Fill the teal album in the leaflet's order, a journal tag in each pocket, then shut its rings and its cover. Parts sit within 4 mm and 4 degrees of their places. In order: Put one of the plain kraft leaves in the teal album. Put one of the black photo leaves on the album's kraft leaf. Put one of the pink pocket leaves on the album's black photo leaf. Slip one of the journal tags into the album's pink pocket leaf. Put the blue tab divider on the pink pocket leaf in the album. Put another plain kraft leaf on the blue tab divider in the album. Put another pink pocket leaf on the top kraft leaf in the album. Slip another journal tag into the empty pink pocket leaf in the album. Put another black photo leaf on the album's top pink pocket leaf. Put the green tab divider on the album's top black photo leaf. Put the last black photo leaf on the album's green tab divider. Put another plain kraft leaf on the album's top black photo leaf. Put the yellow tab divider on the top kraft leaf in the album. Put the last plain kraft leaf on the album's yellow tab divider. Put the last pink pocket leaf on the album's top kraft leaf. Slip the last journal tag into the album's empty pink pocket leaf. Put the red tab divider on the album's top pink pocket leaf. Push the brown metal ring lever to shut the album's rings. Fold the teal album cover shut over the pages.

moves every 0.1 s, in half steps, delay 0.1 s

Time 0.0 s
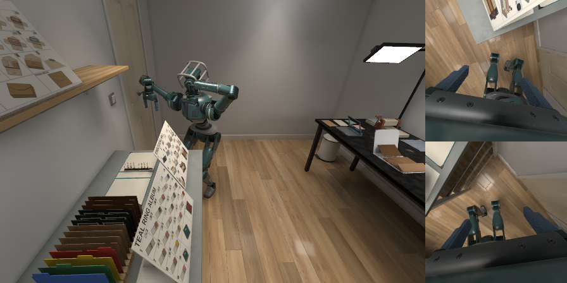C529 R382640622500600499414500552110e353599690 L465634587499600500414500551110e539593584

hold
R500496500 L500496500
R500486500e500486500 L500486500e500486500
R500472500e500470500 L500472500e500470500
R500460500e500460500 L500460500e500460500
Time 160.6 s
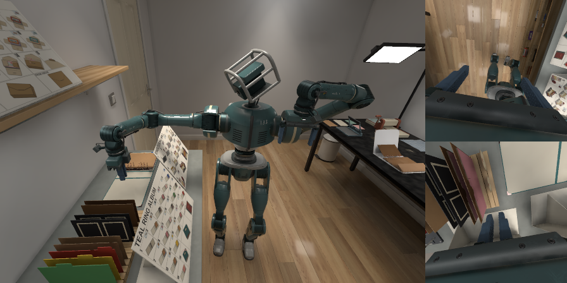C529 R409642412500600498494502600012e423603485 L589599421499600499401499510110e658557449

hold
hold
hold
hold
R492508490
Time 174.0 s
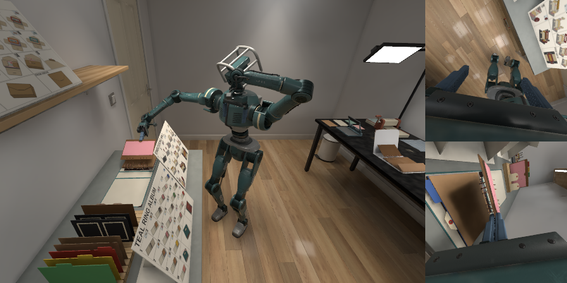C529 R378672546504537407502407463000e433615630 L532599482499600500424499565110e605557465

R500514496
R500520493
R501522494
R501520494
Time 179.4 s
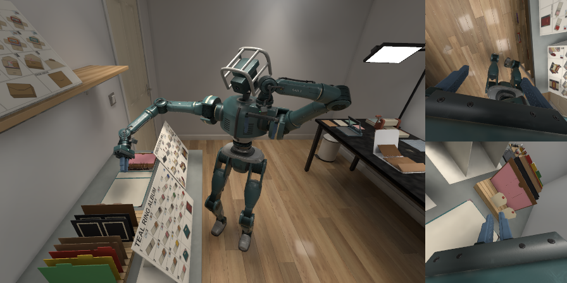C529 R393660443520554418467425442012e421607548 L558599438499600500410499543110e632557442

hold
hold
hold
hold
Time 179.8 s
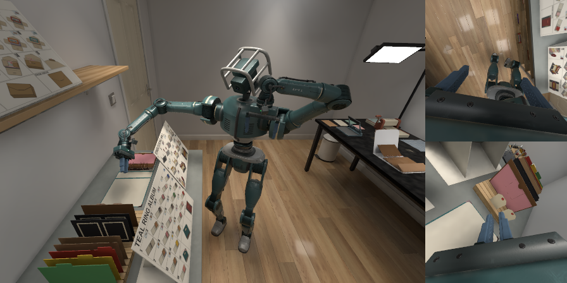C529 R392660444520554418467425443012e421607549 L557598439499600500410499543110e632557442

hold
hold
E499500
E484501
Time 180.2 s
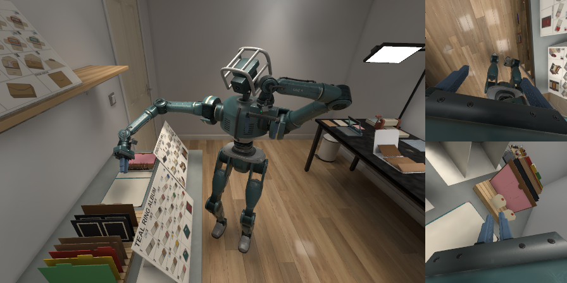C529 R392660444520554418467425443012e421607549 L557599439499600500410499543110e632557442

E456502
E427503
E410504
E415504
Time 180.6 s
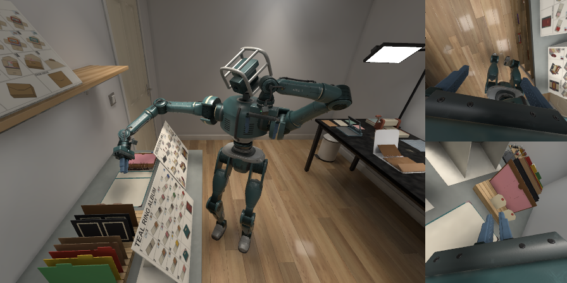C529 R392660444520554418467425443012e421607548 L557599439499600500410499543110e632557442

E440503
hold
hold
hold
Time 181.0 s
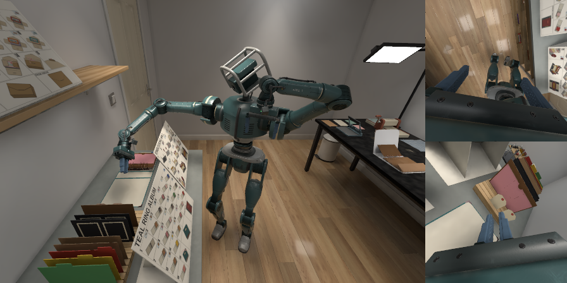C529 R392660444520554418467425443012e421607548 L557599439499600500410499543110e632557442

hold
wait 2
R500502494502506494540
R501504485507512487540
R504508476511522476540
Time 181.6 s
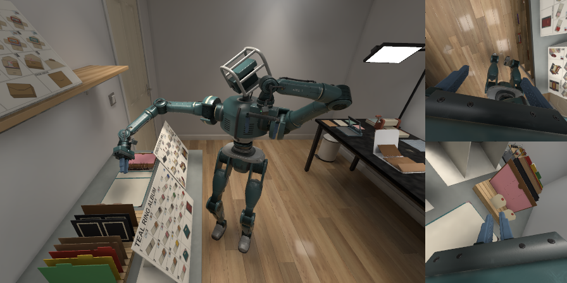C529 R392660443519554418463427443023e421607547 L557599439499600500410499543110e632557442

R504512465514530467539
R504514459515536463500
R504516457518540460500e500492458
R504516457519542458500e502498458
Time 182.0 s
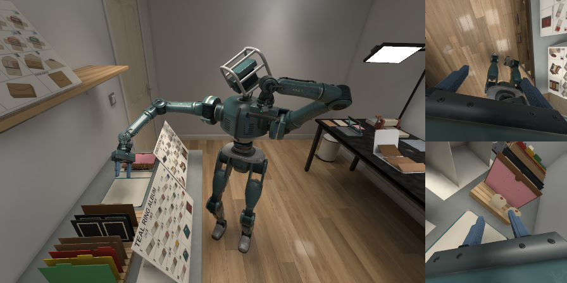C529 R393663436515558420435445448059e421605539 L557599439499600500410499543110e632557442

R504516457516544459500
R505516455515546458500e505494455
R504514457514544460500e506496453
R506516460513542464500e508496454
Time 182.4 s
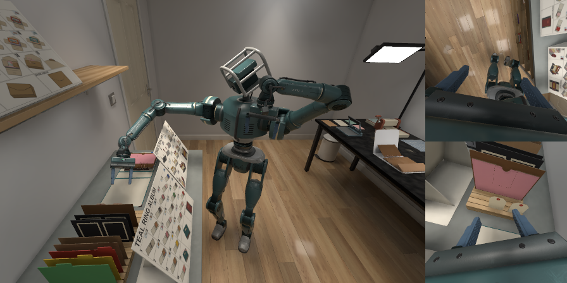C529 R394666426509564424408475469066e422604529 L557598439499600500410499543110e632557442

R504514463511540468500e508496454
R504510472507530475500e507498467
R500506483504520482500e505500479
R500504494503510491500e501504490
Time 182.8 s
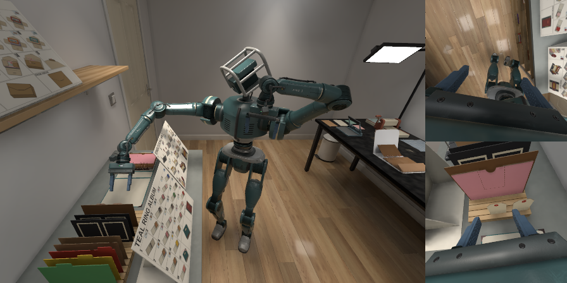C529 R395669419504568427400498492066e424604522 L557599439499600500410499543110e632557442

hold
R500500500
hold
hold
R501506496
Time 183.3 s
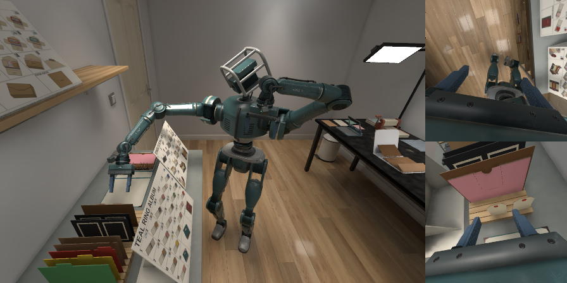C529 R395669418504568427400500495066e424604522 L557599439499600500410499543110e632557442

R501514490
R500524481501500503500
R500532477
R500534475
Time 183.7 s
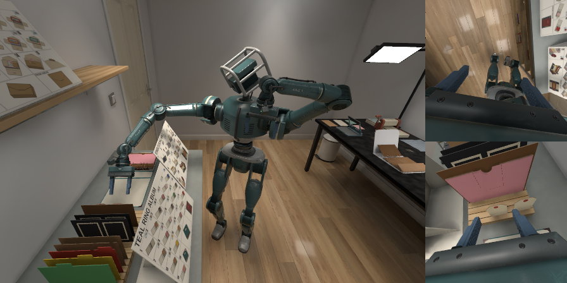C529 R396673416503569428400499495066e425607517 L557599439499600500410499543110e632557442

R500532475
R500526477
R500520481
R501514485
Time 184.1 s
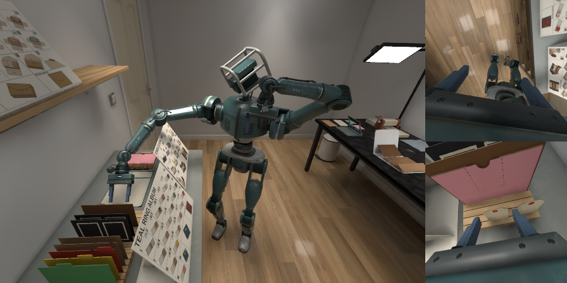C529 R396679410503569428400499495066e427613511 L557599439499600500410499543110e632557442

R501510490
hold
hold
hold
